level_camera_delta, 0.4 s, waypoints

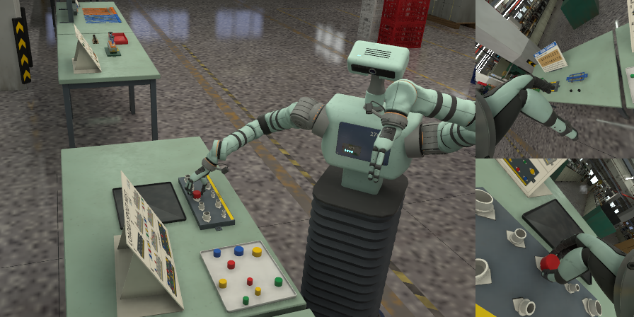R -121 1010 1706, 1 100 0, -95 1 -31, 27, tips 13 20 104, 18 59 105, 3 60 105. L 385 571 1121, 0 100 0, 45 0 89, 81, tips 13 10 103, 18 -89 104, 3 -90 105. Base. Camera 1056, 2 44 90, 100 -4 0

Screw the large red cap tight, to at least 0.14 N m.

R500502500501600500485t502514497i499490498m501495499 L500500500500500500500 B500500500
